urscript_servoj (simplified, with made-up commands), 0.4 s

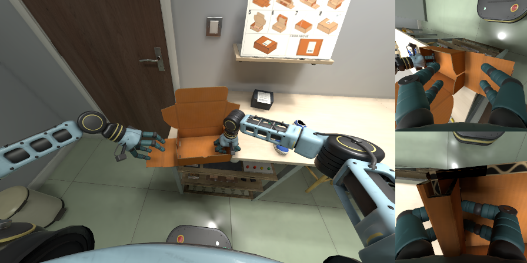R joints 73 27 -94 81 76 -76 -39, 502 -100 -6, 1 0 -100, -11 99 0, 4, tips 19 -14 107, 19 6 107, -19 9 107, -19 -11 108. L joints 22 81 -33 123 108 -59 -53, 396 205 126, 11 -63 -77, -13 76 -64, 72, tips 18 43 130, 19 -45 131, -19 -43 130, -19 45 131. Torso joints 679. Base. Camera 128 9 575, 64 6 -76, 9 -100 0
right: servoj([1.2760, 0.4642, -1.6347, 1.4180, 1.3329, -1.3322, -0.6864])
right: rq_move(247)
right: set_thumb([0.019, -0.014, 0.107])
right: set_index([0.019, 0.006, 0.107])
right: set_middle([-0.019, 0.009, 0.107])
right: set_ring([-0.019, -0.011, 0.108])
left: servoj([0.3913, 1.4132, -0.5714, 2.1425, 1.8878, -1.0236, -0.9173])
left: rq_move(91)
left: set_thumb([0.018, 0.043, 0.130])
left: set_index([0.019, -0.045, 0.131])
left: set_middle([-0.019, -0.043, 0.130])
left: set_ring([-0.019, 0.045, 0.131])
set_torso([0.679])
set_base([0.000, 0.000, 0.0000])

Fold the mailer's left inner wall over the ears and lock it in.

right: servoj([1.2680, 0.4535, -1.6391, 1.3970, 1.3335, -1.3274, -0.6952])
right: rq_move(255)
right: set_thumb([0.018, -0.007, 0.102])
right: set_index([0.019, -0.005, 0.097])
right: set_middle([-0.019, -0.003, 0.097])
right: set_ring([-0.019, 0.002, 0.097])
left: servoj([0.2346, 1.6575, -0.9365, 2.0719, 2.6374, -0.6684, -1.8760])
left: rq_move(93)
left: set_thumb([0.018, 0.044, 0.130])
left: set_index([0.019, -0.043, 0.130])
left: set_ring([-0.019, 0.043, 0.130])
set_torso([0.678])
set_base([0.000, 0.000, 0.0003])
